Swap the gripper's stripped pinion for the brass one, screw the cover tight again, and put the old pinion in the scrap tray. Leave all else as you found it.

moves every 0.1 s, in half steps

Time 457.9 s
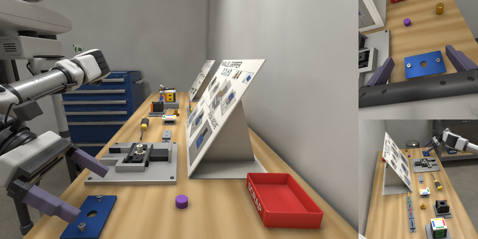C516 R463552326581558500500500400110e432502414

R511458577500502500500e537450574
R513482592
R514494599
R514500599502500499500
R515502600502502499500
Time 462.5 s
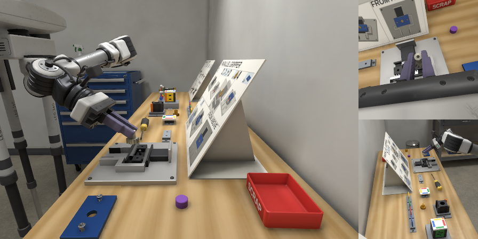C516 R472542363582558497496500400015e445489450

B500460500
B500460500
B500461500
B500463500
B500466500
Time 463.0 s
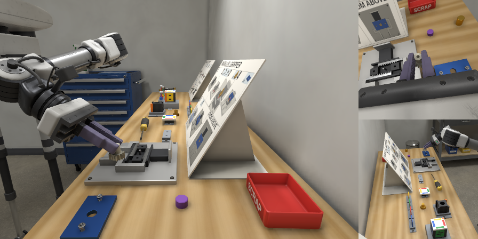C516 R469542344582558497497500400015e441489430

B500472500
B500478500
B500485500
hold
hold
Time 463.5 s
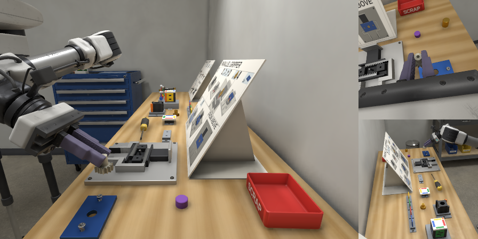C516 R466543332582558497497501400015e439489420

hold
hold
hold
hold
R533500498
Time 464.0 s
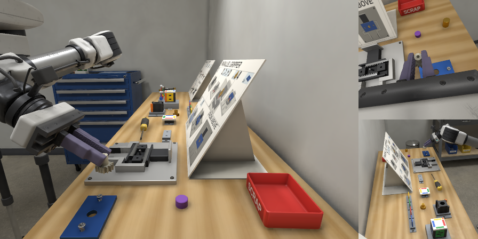C516 R466542333582558497496500400015e439489420

R566502497500498500500
R591504496500496500500
R601504495500496500500
R607504495500496500500
R608504494499496498500
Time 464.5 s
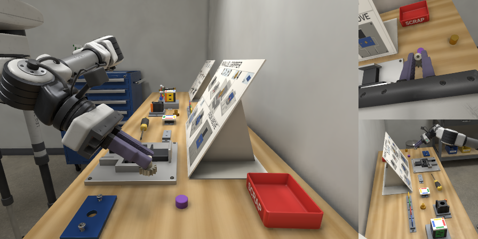C516 R486543332581558500500501400015e441493420

R608502494
R608502494499498498500
R608504494499496498500
R607504493
R607504493500498500500
